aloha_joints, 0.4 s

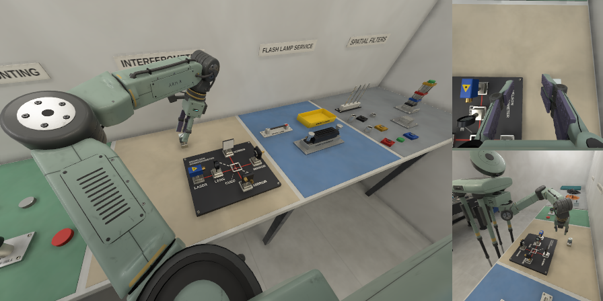R joints -34 117 89 93 -104 -111 32, 721 -38 131, -1 43 -90, 100 1 0, 52. Torso joints 612. Base. Camera 232 -29 492, 67 -25 -70, -35 -94 0
[-0.593, 2.040, 1.556, 1.625, -1.810, -1.941, 0.567, 0.43, 0.612, 0.000, 0.000, 0.000]

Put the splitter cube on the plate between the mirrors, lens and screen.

[-0.456, 1.995, 1.662, 1.374, -1.690, -1.933, 0.720, 0.43, 0.613, 0.000, 0.000, 0.000]
